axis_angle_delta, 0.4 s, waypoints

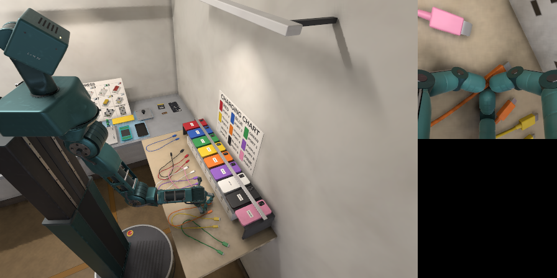R 493 74 3, 43 15 -89, 70 -68 23, 7, tips 0 -12 136, 10 6 136, -10 6 136. Base. Camera 445 -523 1016, 5 74 -67, 100 -4 3

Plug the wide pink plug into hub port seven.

position: 0.0 0.0 -0.1; rotation: 0.95 0.22 0.22 0.1; gripper: 0.0; thumb: 0.0 0.9 -0.7; index: -1.2 -0.7 -0.9; middle: 1.2 -0.7 -0.9
base: 0.0 0.0 0.0
